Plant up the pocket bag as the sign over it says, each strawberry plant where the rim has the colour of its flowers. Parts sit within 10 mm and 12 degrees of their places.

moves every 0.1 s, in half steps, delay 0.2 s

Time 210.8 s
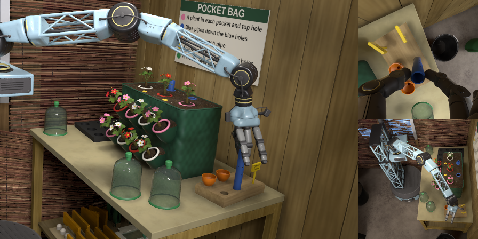C516 R574628614513599503521500402026t500473676i530625657m500522678r470624657e458530644

Rt500512495i500495505m500479491r500494505
Rt500521491i500493506m500467484r500493506
Rt500522490i500493506m500465482r500492506
Rt500523490i500492506m500465482r500492506
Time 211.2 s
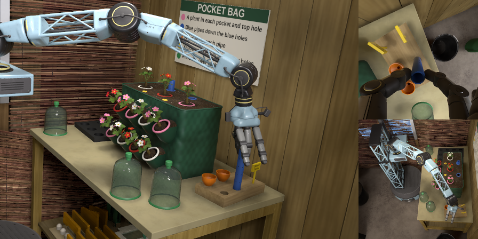C516 R574628614513599503521500402021t500476676i530622659m500520678r470621660e458529644

Ri500492506r500492506
Rt500522491i500492506r500492505
Ri500492505r500492505
Ri500493505r500492505
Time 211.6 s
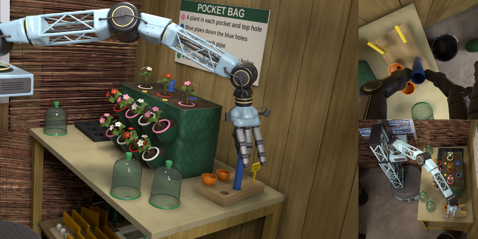C516 R574628614513599503521500402020t500476675i530613667m500520678r470612667e458530644

R500496500i500494503r500492505
R500482500i500496502r500492504
R499466502i500499500r500494503
R497446501i500496502r500495502
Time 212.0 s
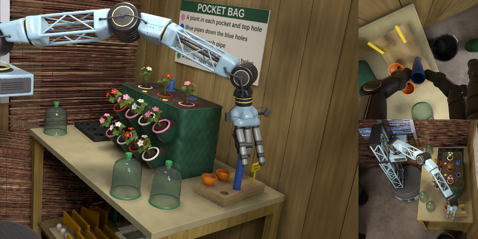C516 R574628614513599503521500402020t500476675i530604673m500520678r470602673e458529644

R496432505500498500500
R487416519500492500500e486446521
R479404537500488500500i500497501r500498501
R469394551500482500500
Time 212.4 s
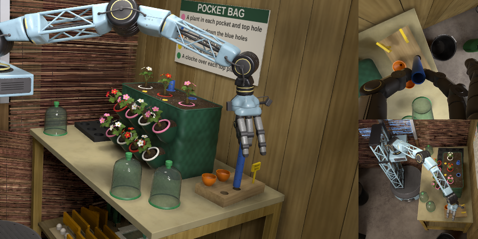C516 R574617614514599503522500402020t500476675i530600674m500520678r470596676e457524645

R465392558499480502500i500497501
R462392559499478502500i500497501
R462392565499478502500
R460392565499478502500
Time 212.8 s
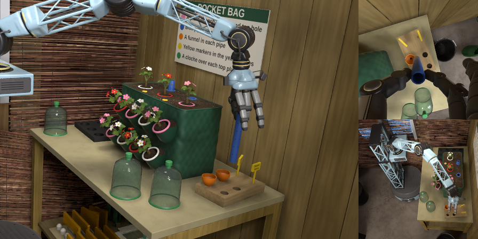C516 R569598623514599504532500405020t500476675i530597675m500520678r470594676e450507652

R460394565501478503500
R460398566501476503500
R459398568499476502500
R455402573499476502500
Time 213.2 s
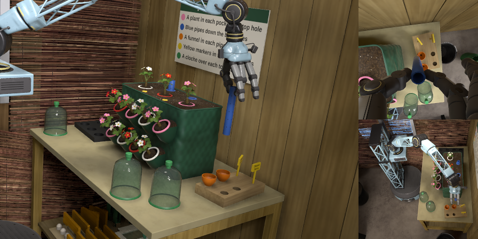C516 R560574638512599507548500412020t500476675i530595676m500520678r470594676e441491659

R453410579500478500500
R447428585502476501500
R440446593501476503500e443450541
R433466599499476502500e440454545
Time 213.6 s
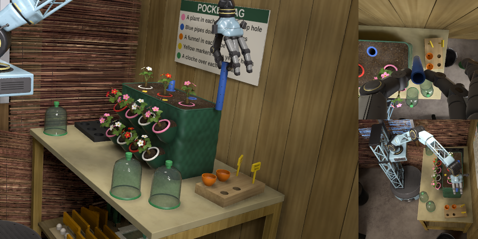C516 R551555653512599508562499421020t500476675i530595676m500520678r470594676e431478665

R433482601499478502500e439456542
R438492593499480502500
R449496578499484502500
R464502555500488500500
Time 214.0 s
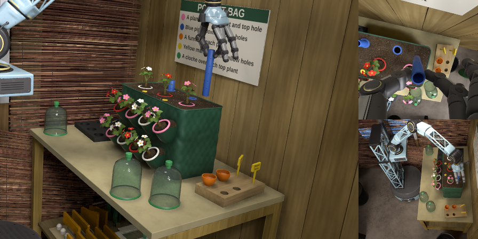C516 R538549674510599510574500433020t500476675i530595676m500520678r470594676e418468673

R477500534502492501500
R488500515
hold
hold
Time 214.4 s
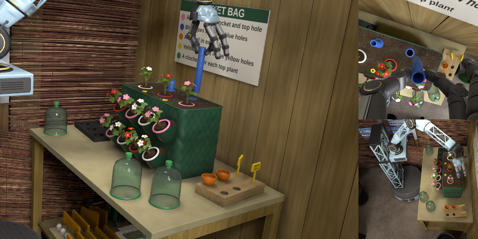C516 R531549684509599511579500439020t500476675i530595676m500520678r470594676e411463677

hold
R494504511
R490510522498500499500
R484514535497500497500
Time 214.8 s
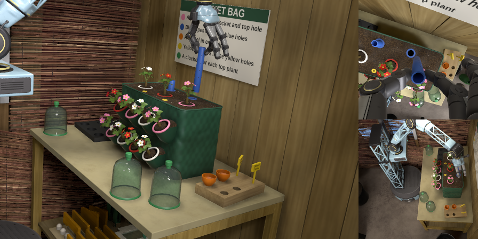C516 R531549684508599511579500439020t500476675i530595676m500520678r470594676e411463677

R482514540
R484514533499500497500
R490514522
R494514511
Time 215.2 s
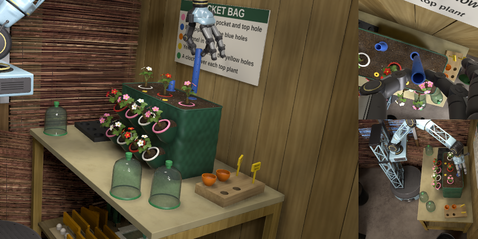C516 R529552690510599510579498438020t500476675i530595676m500520678r470594676e408462680

R497514503
R500514500
R500514500
R500512500
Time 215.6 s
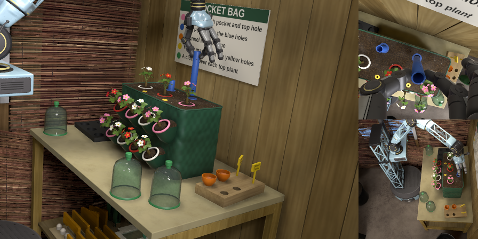C516 R527555693510599509579498439020t500476675i530595676m500520678r470594676e407462682

R500512500
R500514500
R500520500
R500520500
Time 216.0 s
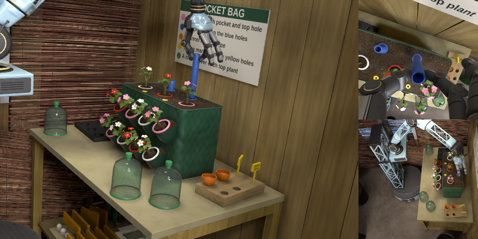C516 R527558693510599510579498439020t500476675i530595676m500520678r470594676e408462682

R498518499
R500518500
hold
hold
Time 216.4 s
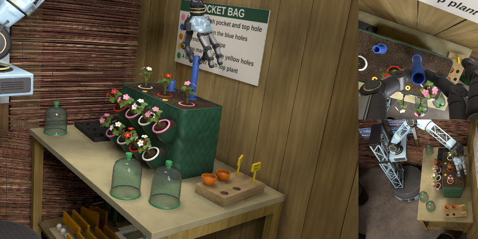C516 R527560693511599510579498439020t500477675i530595676m500520677r470594676e408463682

R500530500
R500550500
R500572500
R500582500
R500590500500500500500
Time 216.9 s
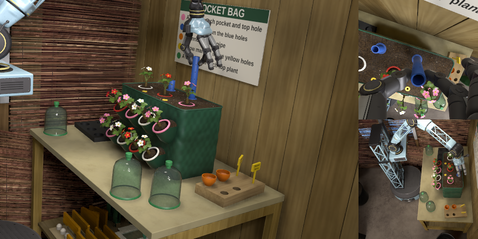C516 R527563693511599510579497439020t500477675i530595676m500520677r470594676e409463682

R500594500
R500594500
R500590500
R498582499
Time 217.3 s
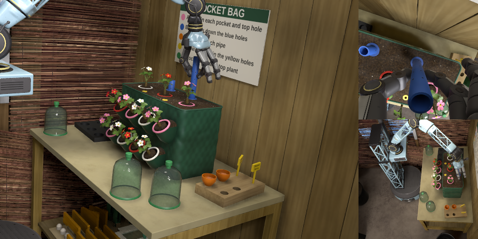C516 R527575693511599510579497439020t500477675i530595676m500520677r470594676e412467684

R498572499
R498564499
R499556502
R499540502
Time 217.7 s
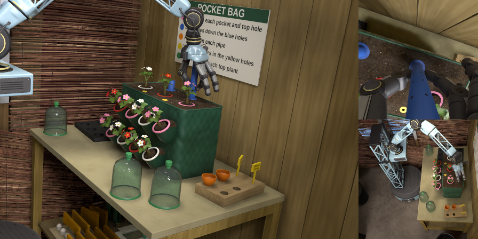C516 R527590693511599510579497439020t500477675i530595676m500520677r470594676e416470685

hold
hold
R500514500t500517494m500473489
R500508500t500506498m500490497
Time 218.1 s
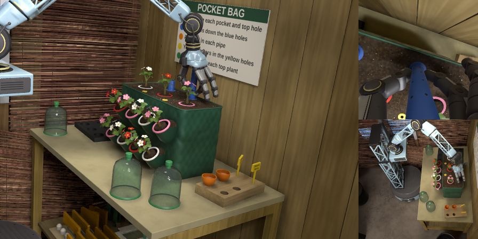C516 R527594693511599510579497439020t500477675i530595676m500520677r470594676e418472685

R500508500t500499500m500499500
Rm500501500
hold
Rt500499500
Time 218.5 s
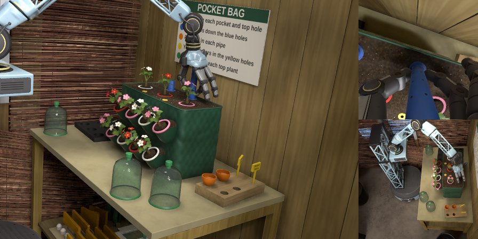C516 R527594693511599510579497439023t500475675i530595676m500522677r470594676e417472685

R500506500t500497500m500502500
Rt500496500m500503500
hold
Ri500510495m500503500r500510495
Ri500519489m500503500r500519489
R499504502i500520488r500520488
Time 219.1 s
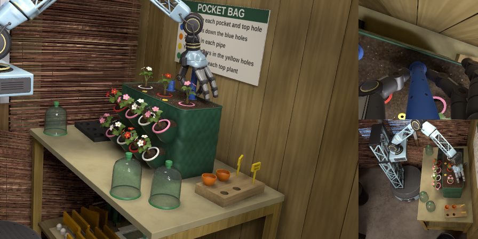C516 R527594693511599510579497439031t500471675i530595676m500525677r470594676e417472685

R499490502t500499501i500518488r500519488
R500472500m500501501r500513491
R502442501i500507494r500508494
R500420500i500504496r500504497
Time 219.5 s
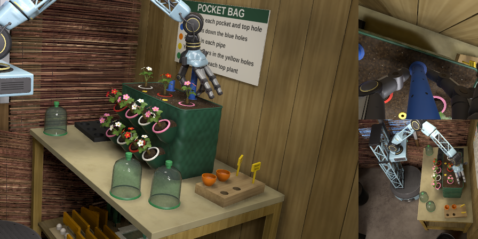C516 R527593693511599510579497439034t500470676i530619662m500528677r470618662e417471685

R500408500
R500406500
R501410498r500501499
R501418498e479484499
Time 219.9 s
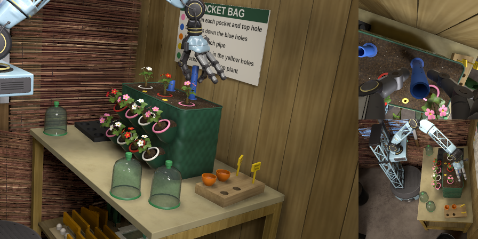C516 R527577693511599510579497439035t500470676i530624657m500528678r470623658e413467683

R498440499r500502498e487490502
R499460502
R500480500
hold
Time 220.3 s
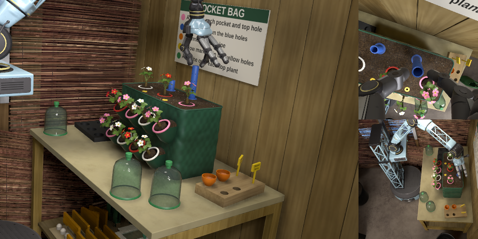C516 R527562693511599510579497439035t500470676i530624657m500528678r470623659e408463683

Rr500503497
Rt500502500m500497500r500502498
Rt500505500m500494500
Rt500505500
Rt500505500m500494500
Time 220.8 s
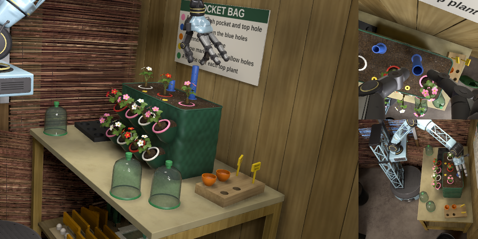C516 R527560693511599510579497439034t500470676i530624657m500528678r470622659e408463682

Rt500505500m500494500
Rt500505500m500494500
Rt500505500m500494500
Rt500505500m500494500
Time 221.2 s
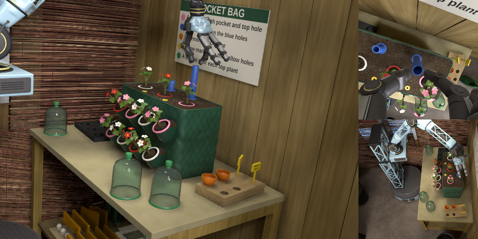C516 R527560693511599510579497439021t500476676i530624657m500521678r470622660e408463682

Rt500505500m500494500
Rt500505500m500494500
Rt500505500m500494500
Rt500505500m500495500
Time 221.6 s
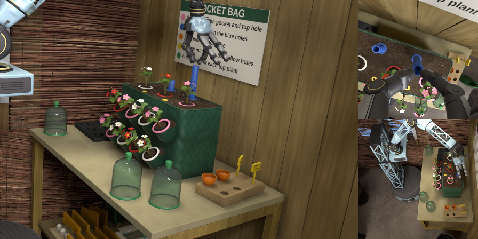C516 R527560693511599510579497439009t500481676i530624657m500513679r470622660e408463682

Rt500505500
Rt500505500m500498499
Rt500503498i500499501m500494497
Rt500505498i500494505m500491496r500497503
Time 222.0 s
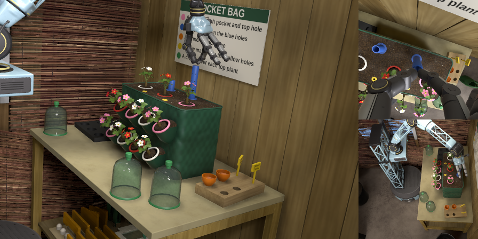C516 R527560693511599510579497439000t500487676i530624657m500508679r470622660e408463682

Rt500503499i500493506m500494498r500496503
R500502500t500503499i500493505r500496503
R500512500i500494505m500495498r500497502
R500524500i500495504r500495503
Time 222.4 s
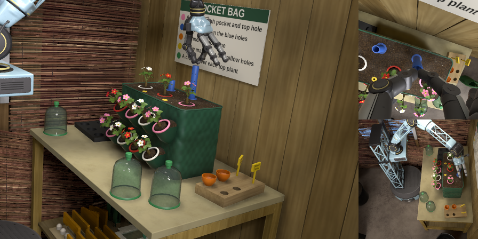C516 R527560693511599510579497439000t500488676i530620661m500507678r470619662e408463682

R500534500i500495504r500495503
R500544500t500505498m500490495
R503558499t500512494i500497502m500477487r500497502
R502562501t500518490i500494504m500466479r500494504
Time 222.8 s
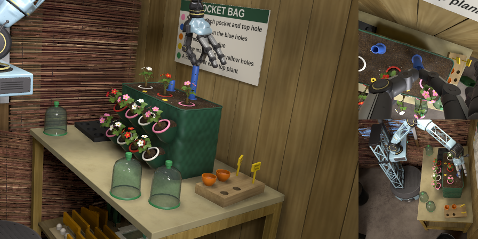C516 R527563693511599510579497439000t500490674i530613666m500508679r470612666e409463682

R501562498i500492505m500466479r500492505
R501562498t500516491i500492505m500467479r500492505
R503564499t500515491i500493504m500468480r500492505
R503564499t500510494i500491504m500475486r500491504
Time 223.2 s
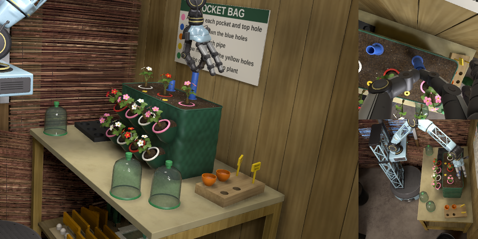C516 R527570693511599510579498439000t500492672i530606671m500508677r470606670e410465683

R501562496t500505497i500491504m500484492r500491504
R501560496498500499500t500511494i500492503m500476485r500492504
R503562499t500514492i500495502m500472481r500496502
R503562499t500513492i500498501m500473482r500499501
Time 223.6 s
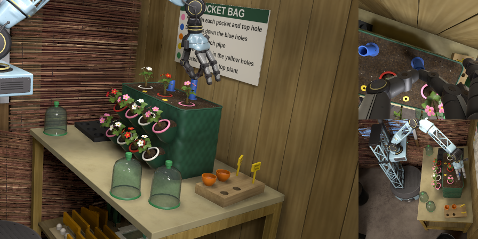C516 R527578693511599510579498439000t500490671i530596676m500507677r470595676e412467684

R503560499t500512493i500501500m500474483r500501499
R501554496m500475484
R501542496t500511494
Rm500475485
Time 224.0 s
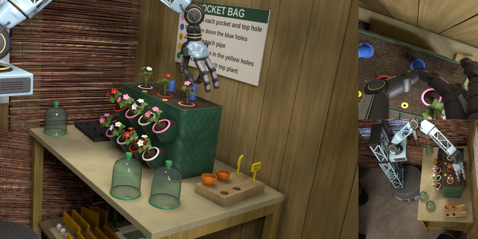C516 R527585693510599510579498439000t500490669i530593677m500506674r470593677e415469685

Rr500501500
hold
Rm500476486
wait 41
Rt500512495
hold
hold
hold
hold
hold
hold
hold
R503528499t500510496m500479488
R503532499t500507498m500484492
R503536497t500504500m500487495
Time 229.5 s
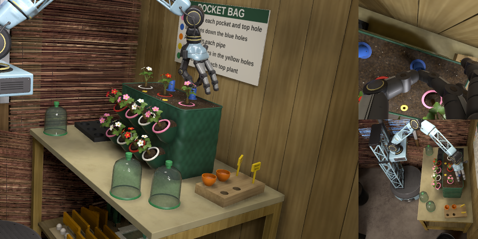C516 R527587693511599510579498439000t500490668i530594677m500506674r470595676e415470685

R503538497t500502501m500490496
R503540497t500501502m500491498
R503538497t500499501i500501500m500497500
R503522497t500496502i500508496m500498500r500508496
R503504497t500491504i500518490m500510503r500519489
R503474497t500486505i500527482m500518504r500522486
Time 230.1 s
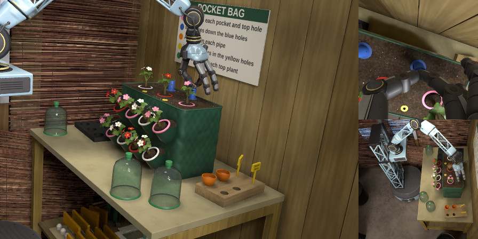C516 R527587694511599510579498439000t500490667i530594677m500507675r470595676e416470685

R504446495t500485505i500522484m500523505r500516489
R511440481t500485505m500524504r500512491
R522462467497500501500t500487504m500513501
R544490441497498503500t500489502m500508499r500506496
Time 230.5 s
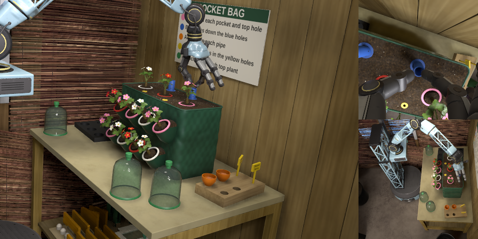C516 R527585694510599510579498439012t500480670i530616664m500516678r470614665e414468684

R562506420496496505500t500490501m500506499
R572518398496496505500t500490501i500501500m500507499
R575530391496496505500t500490501m500509500
R569540389495496502500t500490501m500510500
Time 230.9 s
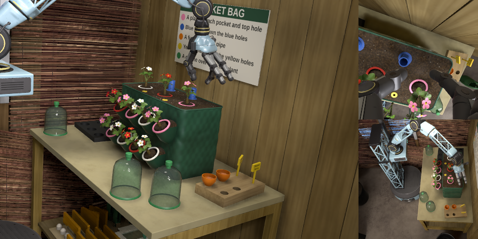C516 R535578682509599508580498440047t500464675i530624657m500535679r470624657e420472680

R561548386495498502500t500491500m500508499
R548560388497498503500t500494500
R534572391497498503500t500497500
R518588400497496503500
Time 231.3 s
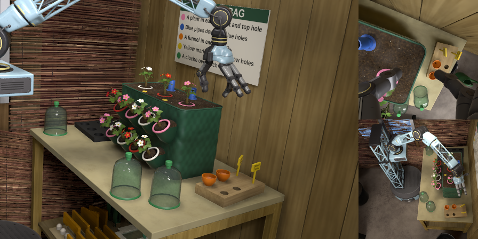C516 R549586660505600505582499442069t500453676i530625657m500546679r470625657e435485670

R504600410496498501500e536550470
R494612420496498501500t500501500m500499500
R490616426497498501500
R486616431497498501500
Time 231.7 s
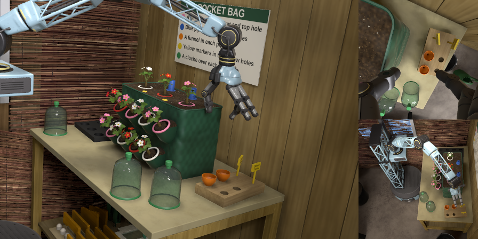C516 R553603639502600503583500444074t500451676i530625657m500548678r470625657e444497660

R485616435497498501500
R486604444497498501500
R487588453497500501500
R490562467
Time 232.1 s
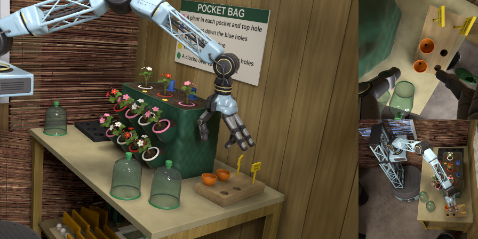C516 R550626624500600501584500445072t500451676i530625657m500547678r470624657e450507654

R492538480498500499500
R497518490
hold
R500500500
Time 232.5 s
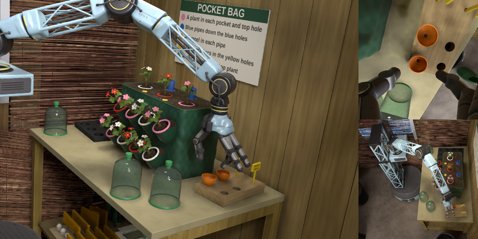C516 R548641617499600500584501445072t500451676i530625657m500547678r470624657e453514650

hold
R500498500
hold
hold
R499498502
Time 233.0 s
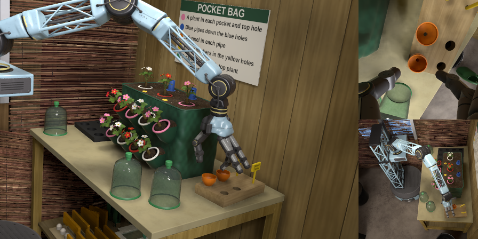C516 R548641616500600500584500446072t500451676i530625657m500547678r470624657e453515650

hold
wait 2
R500512500
R500524500
R500540500
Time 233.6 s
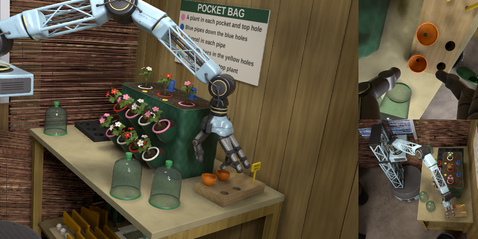C516 R548641617500600500584500446072t500451676i530625657m500547678r470624657e453514650

R500548500t500502500m500498500
R498548499m500497500
R500538500t500505500i500497503m500492499r500496503
R498526499t500503500i500499500m500498500r500500499
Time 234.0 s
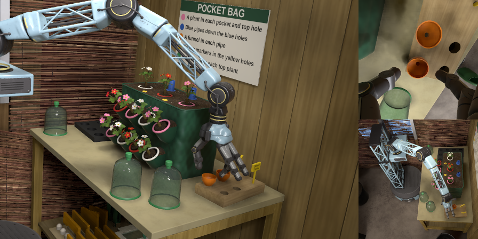C516 R548650617500600500584500446071t500452676i530625657m500546678r470624657e455519649

R500520500m500498500r500501499
R500512500t500505500i500499501m500494500r500500501
Rt500501500i500502499m500500501r500501499
Rm500501500
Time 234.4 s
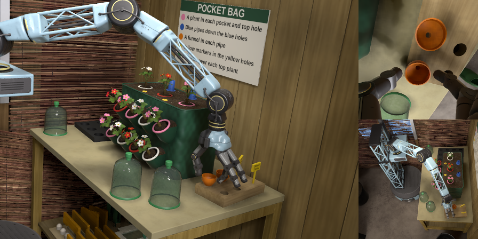C516 R548655617500600500584500446064t500455676i530623658m500542678r470624657e456523649

Rt500501500m500499500
Rt500505500m500495500
hold
Rt500505500m500495500
